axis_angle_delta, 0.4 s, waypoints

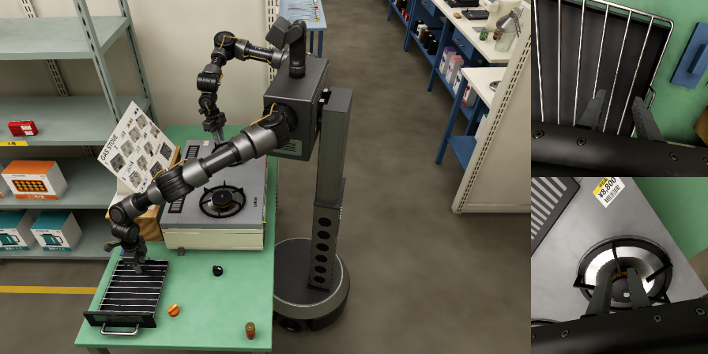R 419 -17 1084, -16 4 -99, -27 -96 0, 23. L 529 603 892, 0 0 -100, 24 -97 0, 40. Base. Camera -246 1326 2120, 24 -72 -65, -96 -29 -4

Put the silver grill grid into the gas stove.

right position: 0.0 0.0 3.2; rotation: -0.40 0.90 0.19 0.1
left position: 0.1 0.0 -1.4; rotation: 0.11 -0.99 0.01 0.1
base: 0.0 0.0 0.0
